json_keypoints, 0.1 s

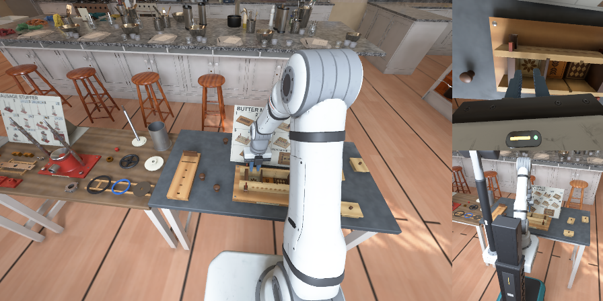R 522 70 914, 1 0 -100, 13 -99 0, 20. Base. Camera 3 156 1563, 69 6 -72, 8 -100 0
{"arm": {"points": [521.1, 70.3, 1034.0, 519.1, 89.8, 913.9, 524.4, 50.2, 914.0]}, "base": [0.0, 0.0, 0.000]}

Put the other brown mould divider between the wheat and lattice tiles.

{"arm": {"points": [542.1, 122.2, 1035.7, 535.0, 140.7, 915.7, 548.5, 103.1, 915.7]}, "base": [-0.3, 0.0, 0.000]}
